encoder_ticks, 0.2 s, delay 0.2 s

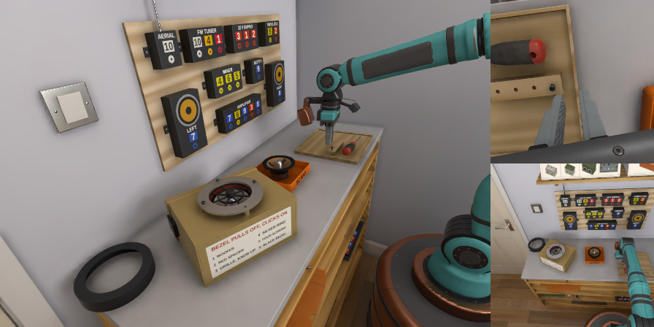R joints 14 -11 117 0 74 -11, 521 -113 899, 0 1 -100, 5 100 1, 18. Camera 377 824 1301, 43 -78 -46, -90 -43 -10
2206,1925,3378,2052,2889,1918,18

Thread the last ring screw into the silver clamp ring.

2250,1924,3389,2051,2880,1784,18
